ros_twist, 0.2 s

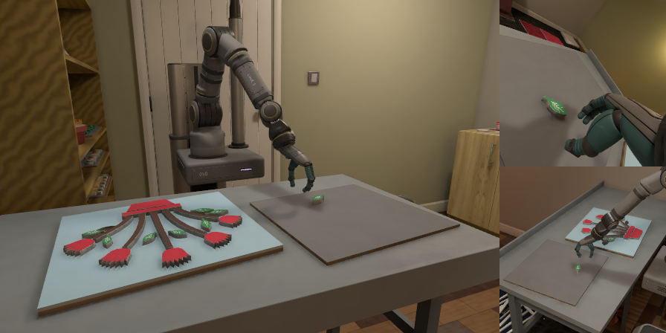R 471 171 65, -2 -1 -100, 93 36 -3, 38, tips 13 14 105, 18 64 105, 3 64 105. Base. Camera 1211 -233 329, -92 32 -24, 33 94 -2

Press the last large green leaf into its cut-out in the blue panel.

twist: {linear: {x: 0.016, y: 0.123, z: -0.055}, angular: {x: 0.03, y: -0.03, z: 0.33}}
gripper: {position: 0.038}
thumb: {thumb_x: 0.000, thumb_y: 0.000, thumb_z: 0.000}
index: {index_x: 0.000, index_y: 0.000, index_z: 0.000}
middle: {middle_x: 0.000, middle_y: 0.000, middle_z: 0.000}
cmd_vel: {linear: {x: 0.000, y: 0.000}, angular: {z: 0.00}}
